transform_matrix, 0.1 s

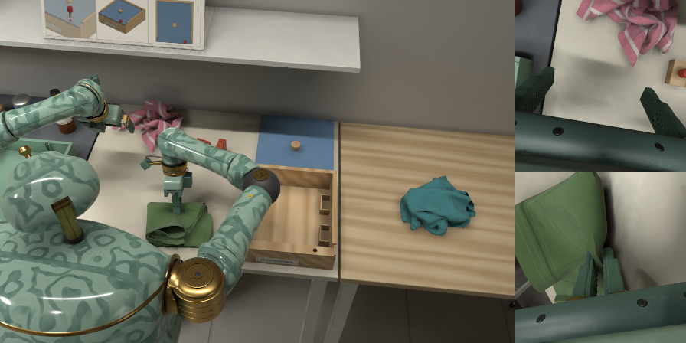R 471 -69 23, -34 -6 -94, 93 14 -35, 9. L 616 154 162, 42 3 -91, 7 -100 0, 110. Base. Camera -340 -425 1213, 64 10 -77, 18 -98 2
right matrix: -0.156 0.927 -0.341 0.471 0.988 0.144 -0.060 -0.069 -0.007 -0.346 -0.938 0.023; gripper: 0.009
left matrix: 0.904 0.070 0.423 0.616 0.062 -0.998 0.033 0.154 0.424 -0.004 -0.906 0.162; gripper: 0.110
base: 0.000 0.000 0.000

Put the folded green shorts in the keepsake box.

right matrix: -0.156 0.917 -0.366 0.470 0.988 0.143 -0.061 -0.068 -0.004 -0.371 -0.929 0.043; gripper: 0.005
